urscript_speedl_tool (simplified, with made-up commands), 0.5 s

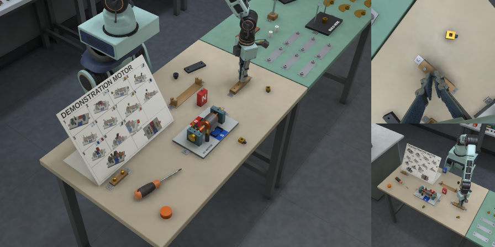R 249 1255 1549, 0 100 0, 33 0 -94, 8. Base. Camera 1301, 0 71 71, 100 0 0

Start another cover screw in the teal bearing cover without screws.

speedl(in_tool([-0.064, 0.059, -0.114, 0.00, -0.01, -0.35]), a=5)
rq_move(255)
set_base([0.000, 0.000, 0.000])
